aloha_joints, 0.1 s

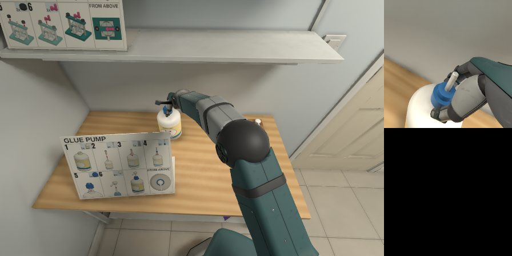R joints -57 50 70 15 30, 446 660 189, -14 35 -93, 83 55 8, 53, tips 15 12 125, 21 81 126, 4 80 125. Torso joints 581. Base. Head 34 50. Camera 4 216 779, 53 36 -77, 56 -83 0
[-1.002, 0.864, 1.215, 0.253, 0.531, 0.55, 0.015, 0.012, 0.125, 0.021, 0.081, 0.126, 0.004, 0.080, 0.125, 0.581, 0.000, 0.000, 0.000, 0.593, 0.875]

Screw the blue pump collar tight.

[-1.021, 0.917, 1.058, 0.439, 0.118, 0.55, 0.015, 0.013, 0.124, 0.021, 0.081, 0.125, 0.004, 0.081, 0.125, 0.581, 0.000, 0.000, 0.000, 0.590, 0.873]
